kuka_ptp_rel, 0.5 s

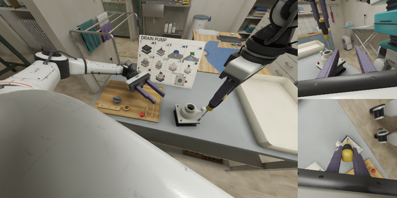R joints 102 20 -87 91 -79 98 7, 452 -57 237, 1 -1 -100, -90 43 -1, 29. L joints 67 58 -96 79 -7 81 63, 400 156 164, -26 -96 -5, -96 26 0, 50. Torso joints 375. Base. Head 32 52. Camera 133 39 526, 52 32 -79, 53 -85 0

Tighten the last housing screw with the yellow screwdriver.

R: PTP_REL {A1 2.46, A2 0.10, A3 -3.22, A4 0.10, A5 2.37, A6 -2.51, A7 63.74}
R: GRIP(18.7)
L: PTP_REL {A1 -0.01, A2 -0.03, A3 0.00, A4 -0.06, A5 0.00, A6 0.02, A7 0.01}
